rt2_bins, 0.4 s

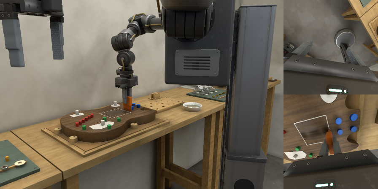R 384 -275 118, 0 0 -100, -53 -85 0, 15. L 322 460 403, 0 0 -100, 0 -100 0, 110. Base. Camera 33 863 443, 23 -94 -24, -97 -23 -1

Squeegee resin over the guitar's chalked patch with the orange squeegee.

0 111 92 149 128 128 128 238 128 128 128 128 128 128 0 128 128 128
